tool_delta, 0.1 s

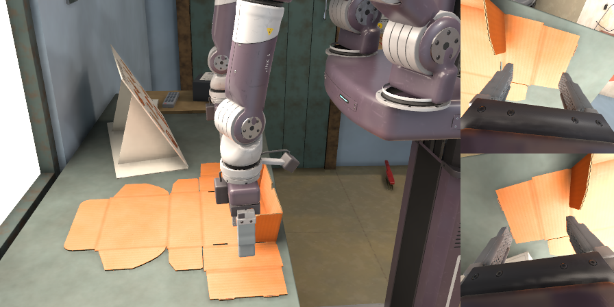R -13 490 1095, 4 100 -4, 7 -4 -100, 94. L 19 488 702, 3 100 5, 11 5 -99, 78. Base. Camera 574, 0 42 91, 100 1 0

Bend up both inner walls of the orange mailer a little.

R496471540499497499500 L495529540500497502516 B500500500
